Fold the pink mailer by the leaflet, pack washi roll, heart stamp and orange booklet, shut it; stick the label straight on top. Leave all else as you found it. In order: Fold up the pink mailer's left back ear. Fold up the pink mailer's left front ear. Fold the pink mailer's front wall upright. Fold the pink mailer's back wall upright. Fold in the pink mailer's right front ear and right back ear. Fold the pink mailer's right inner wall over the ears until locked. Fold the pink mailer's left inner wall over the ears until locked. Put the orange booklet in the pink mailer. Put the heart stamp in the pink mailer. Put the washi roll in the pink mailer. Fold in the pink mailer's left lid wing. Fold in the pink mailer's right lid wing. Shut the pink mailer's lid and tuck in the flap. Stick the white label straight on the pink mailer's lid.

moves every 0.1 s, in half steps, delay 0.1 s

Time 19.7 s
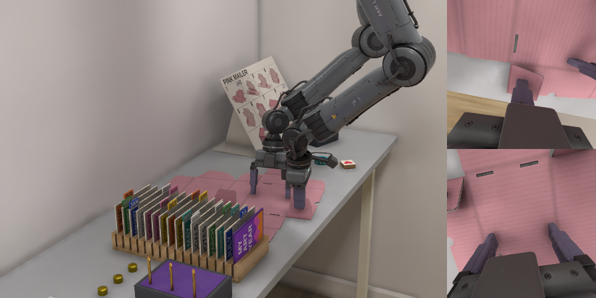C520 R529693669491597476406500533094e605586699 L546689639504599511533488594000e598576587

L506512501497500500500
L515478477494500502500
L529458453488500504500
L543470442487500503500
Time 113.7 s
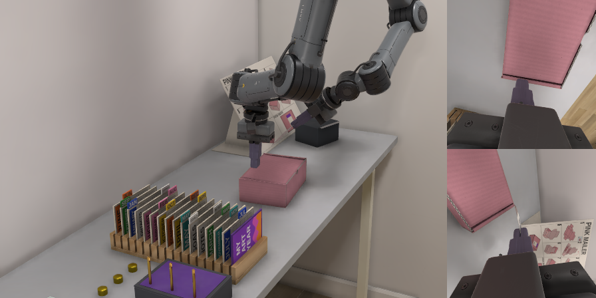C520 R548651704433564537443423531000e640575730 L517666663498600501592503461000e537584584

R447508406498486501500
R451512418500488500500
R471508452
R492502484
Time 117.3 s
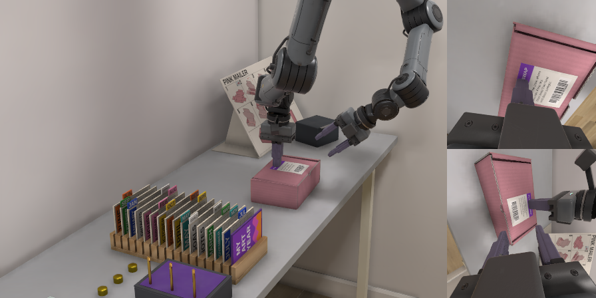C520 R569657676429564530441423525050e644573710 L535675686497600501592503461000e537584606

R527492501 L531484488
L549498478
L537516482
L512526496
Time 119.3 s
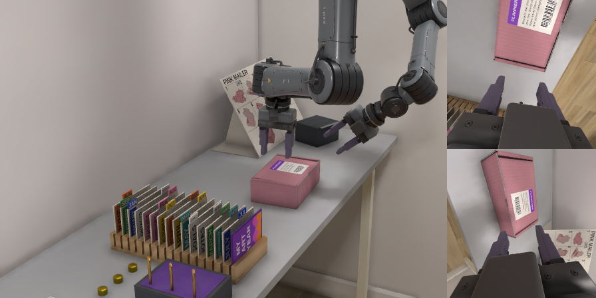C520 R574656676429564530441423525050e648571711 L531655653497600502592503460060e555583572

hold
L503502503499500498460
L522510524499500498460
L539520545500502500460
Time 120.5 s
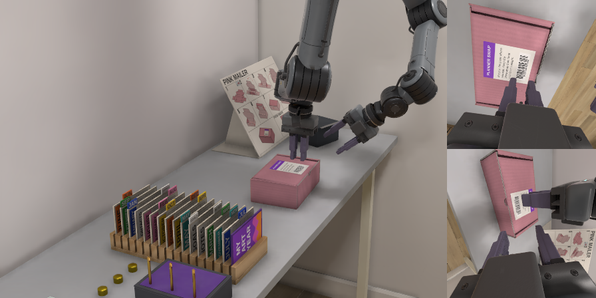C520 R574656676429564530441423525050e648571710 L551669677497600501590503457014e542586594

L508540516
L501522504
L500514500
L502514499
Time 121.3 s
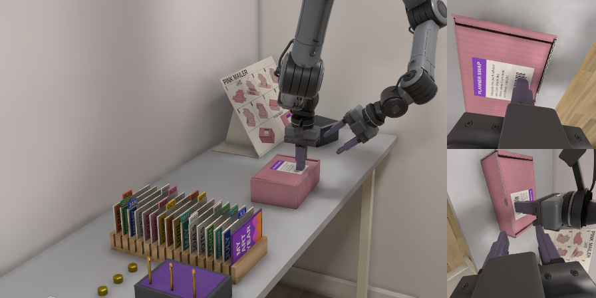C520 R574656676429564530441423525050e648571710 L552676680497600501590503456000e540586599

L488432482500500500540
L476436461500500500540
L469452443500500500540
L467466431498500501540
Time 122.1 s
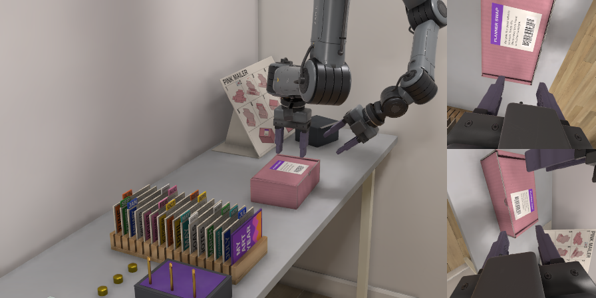C520 R574656676429564530441423525050e648571711 L541656658497600502590503457059e550584575

L483490457
L494498487
hold
hold
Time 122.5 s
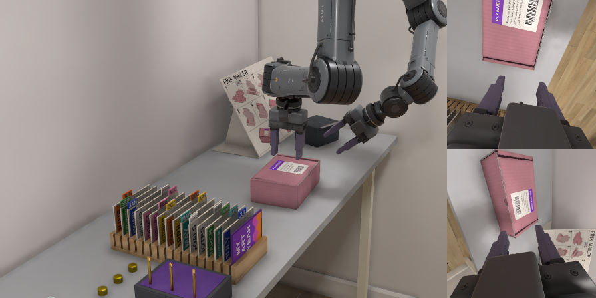C520 R574656677429564530441423525050e648571711 L538655650497600501590503456059e553581567

hold
hold
hold
hold
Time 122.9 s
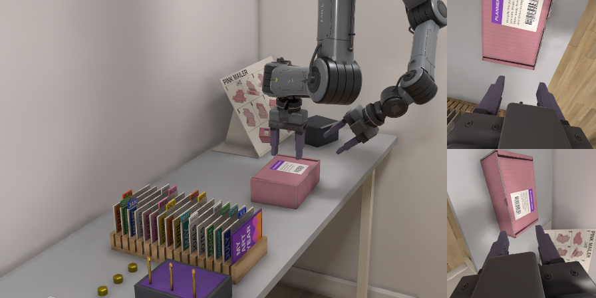C520 R574656676429564530441423525050e648571711 L538655650497600501590503457059e553582567

hold
hold
hold
hold
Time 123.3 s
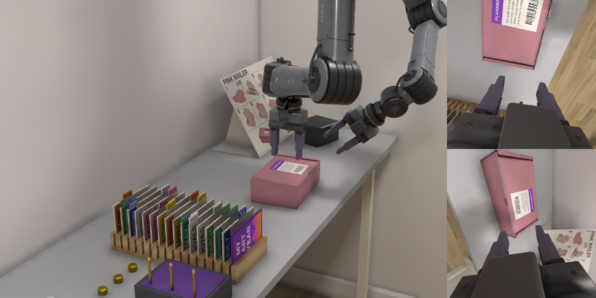C520 R574656676429564530441423525050e648571711 L538655650497600501590503457059e553582567

done
